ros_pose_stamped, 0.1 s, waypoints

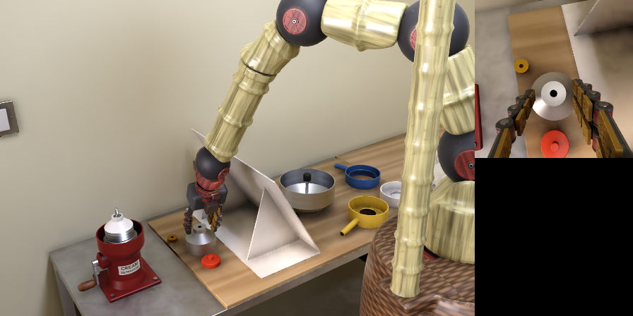R 615 317 869, 47 -2 -88, -4 -100 0, 56. Camera -569 737 1656, 82 -37 -43, -43 -90 -3
pose: {position: {x: 0.6153, y: 0.3173, z: 0.8695}, orientation: {x: 0.970, y: -0.018, z: 0.244, w: 0.006}}
gripper: {position: 0.0562}

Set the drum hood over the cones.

pose: {position: {x: 0.6157, y: 0.3174, z: 0.8698}, orientation: {x: 0.971, y: -0.021, z: 0.239, w: 0.005}}
gripper: {position: 0.0162}
